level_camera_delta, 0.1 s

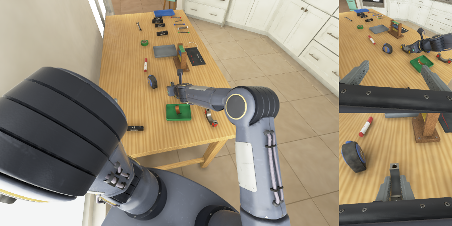R 25 602 603, -21 61 76, 96 0 27, 20. L -237 376 341, 47 42 77, 85 2 -53, 110. Camera 643, 0 82 57, 100 0 0

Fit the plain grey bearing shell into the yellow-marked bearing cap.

R499502500500500500497 L500500500500500500500
